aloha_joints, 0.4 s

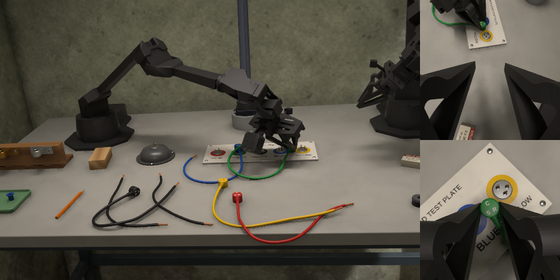R joints 64 55 46 31 71 96, 236 121 21, -37 37 -85, 66 75 4, 21. L joints 9 -17 135 44 74 68, 254 300 141, -19 -65 -74, -97 25 3, 36. Camera 1382 81 511, -92 -14 -37, -11 99 -9
[0.161, -0.292, 2.350, 0.769, 1.296, 1.190, 0.55, 1.117, 0.957, 0.805, 0.550, 1.238, 1.680, 0.32]

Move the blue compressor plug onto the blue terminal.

[0.161, -0.292, 2.350, 0.769, 1.296, 1.190, 0.55, 1.117, 0.950, 0.718, 0.532, 1.329, 1.733, 0.17]
